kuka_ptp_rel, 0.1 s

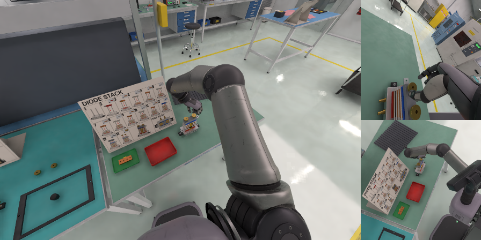R joints 118 9 17 71 128 81 -28, 535 -240 151, 5 -6 -100, -54 -84 3, 21, tips 12 16 104, 13 63 105, 5 36 62, -9 33 55. Torso joints 806. Base. Head -18 52. Camera 123 -24 672, 58 -19 -79, -31 -95 0

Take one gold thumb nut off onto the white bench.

PTP_REL {A1 -1.66, A2 0.03, A3 0.24, A4 -2.40, A5 1.08, A6 1.20, A7 0.87}
GRIP(21.2)
